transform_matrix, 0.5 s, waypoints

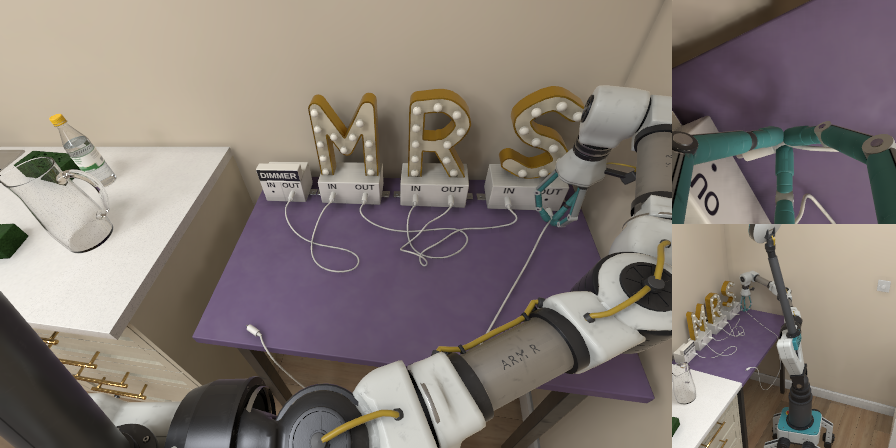R 588 -690 42, 8 -1 -100, -45 89 -4, 2, tips 0 -7 198, 4 3 198, -8 5 199. Base. Camera 6 -276 696, 68 11 -72, 2 -99 -13
matrix: -0.889 -0.451 0.078 0.588 -0.453 0.892 -0.006 -0.690 -0.067 -0.041 -0.997 0.042; gripper: 0.002; thumb: 0.000 -0.007 0.198; index: 0.004 0.003 0.198; middle: -0.008 0.005 0.199
base: 0.000 0.000 0.000

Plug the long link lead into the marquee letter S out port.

matrix: -0.877 -0.457 0.147 0.595 -0.462 0.887 0.000 -0.692 -0.130 -0.068 -0.989 0.044; gripper: 0.000; thumb: 0.000 0.003 0.195; index: -0.007 -0.003 0.193; middle: 0.008 -0.004 0.193
